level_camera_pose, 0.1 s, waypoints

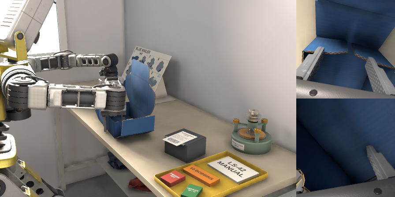R -156 597 1413, 0 100 0, 100 0 4, 70. L -180 524 1577, 1 100 1, 92 -1 40, 72. Base. Camera 612, 0 31 95, 100 0 0
R461649603500600500600500504070 L455631644501600501592499540072 B500500500

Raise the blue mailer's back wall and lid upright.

R463635600500600500583500556070 L456635644500600499592500540072
